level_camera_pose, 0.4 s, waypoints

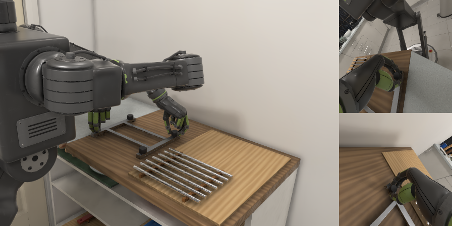R 39 490 1057, 0 100 0, 99 1 -16, 18, tips 15 29 124, 24 64 125, 6 62 124, -10 43 56, -22 42 51. L -246 491 1071, 0 100 -1, 7 1 100, 18, tips 15 -30 124, 24 -63 125, 6 -63 125, -10 -43 56, -22 -42 51. Base. Camera 524, 1 37 93, 100 -4 0
R510622514500600500599501484018t500500500i500500500m500500500r500500500l500500500 L439623518500600499507501600018t500500500i500500500m500500500r500500500l500500500 B500500500

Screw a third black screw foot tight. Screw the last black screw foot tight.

R510622514500600500590500457004t503511497i499493498m500499499l501500501 L438622518500600499535501594003t501490497i499506498m500504498
